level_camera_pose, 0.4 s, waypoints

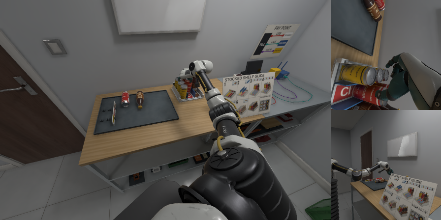R 156 429 755, 15 80 59, -96 -1 27, 46, tips 15 5 124, 15 89 125, 6 44 74, -10 40 66, -21 40 59. Base. Head -40 43. Camera 602, 1 70 71, 100 -2 0
R539607439515580559404499527046t500500500i500500500m500500500r500500500l500500500 B500500500 E500500

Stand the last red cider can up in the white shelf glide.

R540607438515580558404499527046m500500499r500501499 B506499512 E501500
